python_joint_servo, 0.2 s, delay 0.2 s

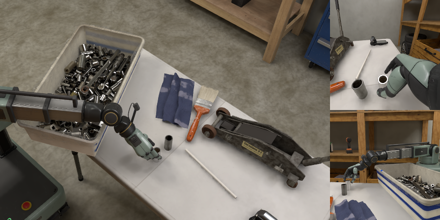R joints -38 88 101 101 -28 -44 86, 679 443 805, 24 52 -82, 92 -40 2, 33, tips 15 14 124, 15 80 126, 7 43 74, -10 41 66. Torso joints 474. Camera 1198 -208 2061, -38 51 -77, 76 65 5
arm.servo_j([-0.662, 1.534, 0.101, 0.101, -0.481, -0.774, 1.495])
arm.gripper.move(0.033)
arm.move_thumb(0.015, 0.014, 0.124)
arm.move_index(0.015, 0.080, 0.126)
arm.move_middle(0.007, 0.043, 0.074)
arm.move_ring(-0.010, 0.041, 0.066)
torso.move(0.474)

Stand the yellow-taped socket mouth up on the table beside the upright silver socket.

arm.servo_j([-0.671, 1.602, 0.082, 0.082, -0.411, -0.731, 1.262])
arm.gripper.move(0.029)
arm.move_thumb(0.015, 0.018, 0.124)
arm.move_index(0.015, 0.075, 0.125)
arm.move_middle(0.007, 0.044, 0.073)
arm.move_ring(-0.010, 0.041, 0.065)
